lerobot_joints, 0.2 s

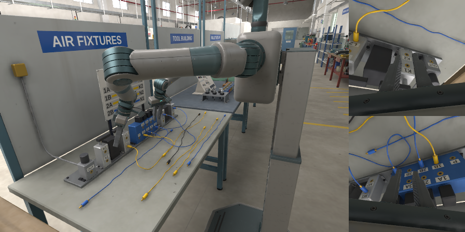R joints 80 13 -101 94 -120 86 -65, 648 -30 976, 31 -17 -93, 50 87 1, 26. L joints 96 48 -123 105 -117 61 -82, 651 353 976, 31 16 -94, -49 87 -1, 26. Torso joints 859. Base. Camera -47 1017 1448, 44 -83 -35, -89 -46 -5
{"right_j1.pos": 80.4, "right_j2.pos": 13.4, "right_j3.pos": -100.9, "right_j4.pos": 93.8, "right_j5.pos": -120.0, "right_j6.pos": 85.7, "right_j7.pos": -64.7, "right_grip.pos": 20, "left_j1.pos": 95.6, "left_j2.pos": 47.6, "left_j3.pos": -123.1, "left_j4.pos": 104.7, "left_j5.pos": -117.2, "left_j6.pos": 61.2, "left_j7.pos": -82.1, "left_grip.pos": 20, "t1.pos": 858.9, "forward.pos": 0.0, "left.pos": 0.0, "turn_left.pos": 0.0}

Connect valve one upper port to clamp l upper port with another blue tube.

{"right_j1.pos": 79.9, "right_j2.pos": 15.8, "right_j3.pos": -100.0, "right_j4.pos": 95.2, "right_j5.pos": -119.0, "right_j6.pos": 89.5, "right_j7.pos": -55.6, "right_grip.pos": 20, "left_j1.pos": 95.5, "left_j2.pos": 51.4, "left_j3.pos": -122.7, "left_j4.pos": 102.4, "left_j5.pos": -115.5, "left_j6.pos": 63.6, "left_j7.pos": -78.2, "left_grip.pos": 20, "t1.pos": 858.9, "forward.pos": -0.1, "left.pos": 0.0, "turn_left.pos": 0.0}
